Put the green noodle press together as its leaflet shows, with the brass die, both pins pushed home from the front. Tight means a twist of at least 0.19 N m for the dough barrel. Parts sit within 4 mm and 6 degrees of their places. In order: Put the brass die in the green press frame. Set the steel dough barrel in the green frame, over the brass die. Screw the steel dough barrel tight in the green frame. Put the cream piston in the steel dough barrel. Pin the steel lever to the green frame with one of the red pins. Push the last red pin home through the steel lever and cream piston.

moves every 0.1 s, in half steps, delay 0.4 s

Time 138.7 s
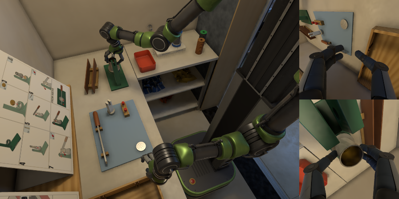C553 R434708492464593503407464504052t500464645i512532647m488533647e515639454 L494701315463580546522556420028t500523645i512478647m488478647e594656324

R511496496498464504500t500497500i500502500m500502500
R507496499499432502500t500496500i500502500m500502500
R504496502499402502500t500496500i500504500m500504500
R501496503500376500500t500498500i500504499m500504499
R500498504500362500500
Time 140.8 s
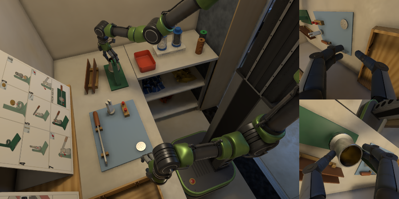C553 R433708492530593477573462443064t500459646i512540647m488540647e506631458 L494701315463580546522556420028t500523645i512478647m488478647e594656324

hold
R504498497500502500500i500496500m500496500
R504496497500506500500t500500499i500495500m500495500
R504496500500508500500i500495500m500495500
R504496500500508500500i500495500m500495500
R504498500500508500500i500495500m500495500
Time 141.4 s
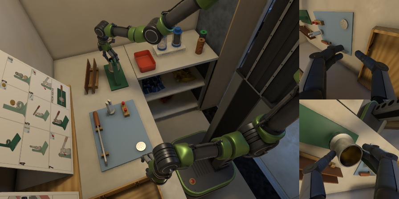C553 R433708492529593477573462443064t500459646i512539647m488540647e506631458 L494701315463580546522556420028t500523645i512478647m488478647e594656324

R504498500500510500500t500503500i500498499m500498499
R504498500500520500500t500509500i500495499m500495499
R504498500500536500500t500517498i500490498m500490498
R506498501500566500500t500521496i500486497m500486497
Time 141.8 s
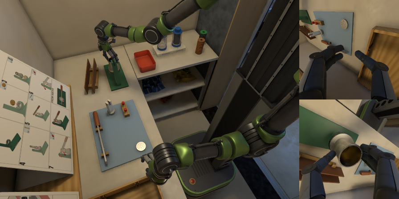C553 R433707492528593475571462440058t500458645i512533647m488534647e507631458 L494701315463580546522556420028t500523645i512478647m488478647e594656324

R509496500500596500500
R511496501501620498500t500521496i500484497m500484497
R513496500501634498500
R514496498501642498500
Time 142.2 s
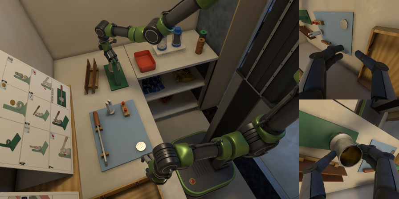C553 R433708492524593471559462429053t500461645i512532646m488532646e507631458 L494701315463580546522556420028t500523645i512478647m488478647e594656324

R514498498500646500500m500485496
R515498496498646499500
R515498496498646499500
R514496494498646499500
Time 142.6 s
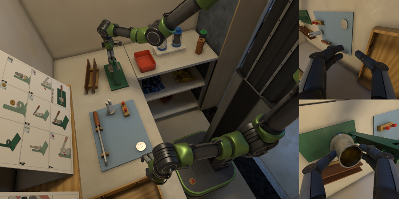C553 R434708492500593463501463407052t500462645i512531647m488531647e511634458 L494701315463580546522556420028t500523645i512478647m488478647e594656324

R513496491499644497500
R513496491498634499500
R513496491498618499500
R511496492498590499500
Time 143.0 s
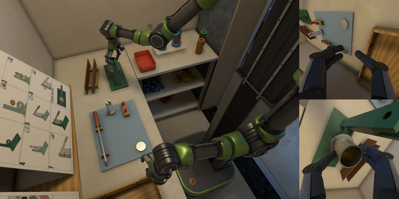C553 R434708492472593474435462434052t500462645i512531647m488532647e515638456 L494701315463580546522556420028t500523645i512478647m488478647e595656324

R511496492498564499500i500483496m500482496
R510496494498536499500
R510496494497518501500
R509496496
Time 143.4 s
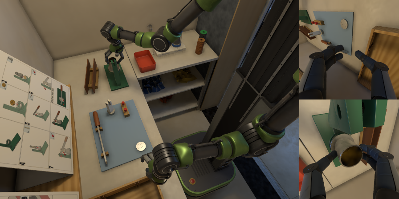C553 R434708492462593497408462489052t500463645i512533647m488533647e517640454 L494701315463580546522556420028t500523645i512478647m488478647e595656324

Rt500517496i500481495
hold
hold
R504496497500500500500
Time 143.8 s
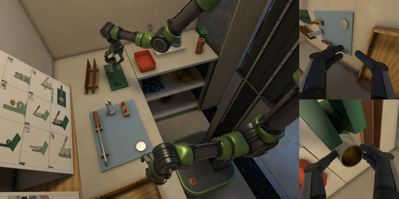C553 R434708492463593503407463504052t500464645i512533647m488533647e517640453 L494701315463580546522556420028t500523645i512478647m488478647e595656324

hold
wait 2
R503496499
hold
hold
